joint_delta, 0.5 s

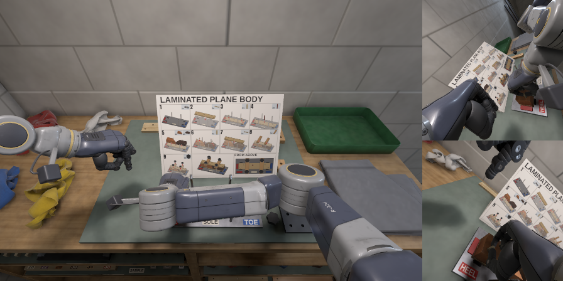R joints -8 61 -86 93 21 -99 93, 404 118 91, 5 1 -100, 100 1 5, 0, tips 17 36 106, 19 54 108, 7 45 63, -10 43 56, -22 42 51. L joints 82 89 -89 111 114 -51 -31, 429 220 220, 7 -16 -99, -61 78 -17, 0, tips 21 -44 80, 17 -47 124, 6 -43 74, -10 -41 66, -22 -39 60. Torso joints 642. Base. Head 0 46. Camera 114 2 644, 69 0 -72, 0 -100 0

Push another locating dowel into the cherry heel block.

R500494496495495506501501t502509495i502489494m500500500r500500500l500500500 L500500500499500500500500t501500501i500499501m500500500r500500500l500500500 B500500500
